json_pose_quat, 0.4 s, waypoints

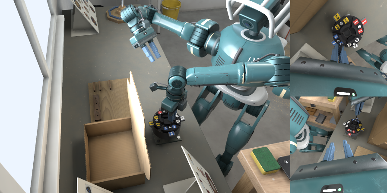R 338 -275 277, 0 71 -70, 100 0 0, 28. L 471 -63 164, 0 0 -100, -99 -10 0, 5. Base. Camera 985 250 878, -52 -47 -71, -68 74 2
{"right": {"position": [0.338, -0.275, 0.277], "rotation": [0.273, -0.652, -0.653, -0.272], "gripper": 0.028}, "left": {"position": [0.471, -0.063, 0.164], "rotation": [0.000, 0.743, -0.669, -0.001], "gripper": 0.005}, "base": [0.000, 0.000, 0.000]}

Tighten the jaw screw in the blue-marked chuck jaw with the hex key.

{"right": {"position": [0.337, -0.275, 0.277]}, "left": {"position": [0.471, -0.063, 0.160], "rotation": [-0.001, 0.586, -0.810, -0.001], "gripper": 0.000}}
